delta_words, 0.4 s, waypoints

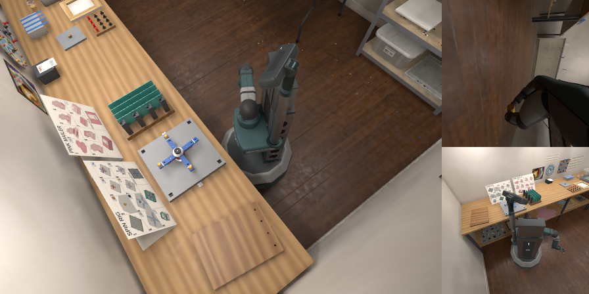R 76 1860 1463, 53 65 54, -72 1 69, 5, tips 15 32 124, 16 60 125, 6 44 66. Base. Camera 2100, -7 90 42, 100 8 0

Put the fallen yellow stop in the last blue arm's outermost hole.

R right 1 up 98 close 5t500503499i500497499m500500500 B500500500
